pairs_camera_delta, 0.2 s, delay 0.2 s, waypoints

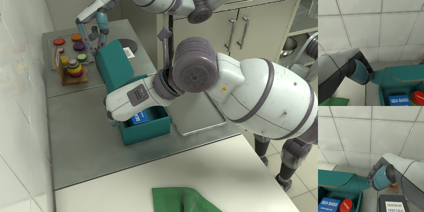R -204 -184 870, 11 95 30, -98 16 -12, 0, tips 24 50 153, 31 66 155, 9 55 79. L -94 21 665, -24 34 91, 85 -38 36, 0, tips 21 -50 153, 26 -67 154, 9 -54 83. Base. Camera 670, -1 -71 -71

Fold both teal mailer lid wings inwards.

R: position x=+2 y=-1 z=+1 rotation rx=+0.2 ry=+11.4 rz=+9.3 thumb thumb_x=+2 thumb_y=+22 thumb_z=-9 index index_x=-2 index_y=-22 index_z=-10 middle middle_x=+0 middle_y=+0 middle_z=+0 | L: position x=+2 y=+1 z=+1 rotation rx=+1.2 ry=-9.5 rz=-11.1 grip=+1 thumb thumb_x=+3 thumb_y=-22 thumb_z=-9 index index_x=+3 index_y=+21 index_z=-9 middle middle_x=+0 middle_y=-1 middle_z=-4 | base forward=+1 left=+0 turn_left=+0.0
